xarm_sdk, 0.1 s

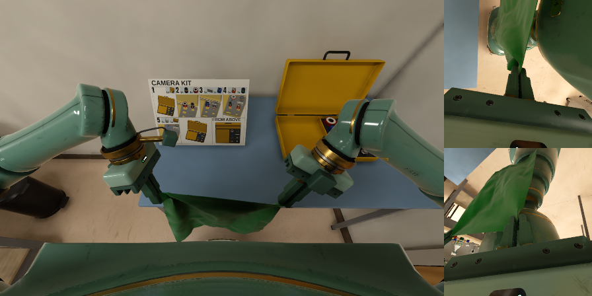R 224 -145 298, -33 42 -84, -38 -88 -29, 7. L 230 149 298, -37 -22 -90, -93 6 37, 2. Base. Head 0 56. Camera 109 0 676, 56 0 -83, 0 -100 0
right.set_servo_cartesian([223.8, -144.6, 298.0, -160.9, 26.8, -14.3])
right.set_gripper_position(52)
left.set_servo_cartesian([229.6, 149.4, 298.2, 157.7, -12.8, -88.3])
left.set_gripper_position(15)
base.move(0.0, 0.0, 0.0)
head.move(0.0, 55.9)

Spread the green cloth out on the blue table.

right.set_servo_cartesian([226.9, -144.6, 264.8, -162.9, 23.9, -16.2])
right.set_gripper_position(56)
left.set_servo_cartesian([233.7, 150.1, 266.0, 160.9, -13.7, -90.0])
left.set_gripper_position(23)
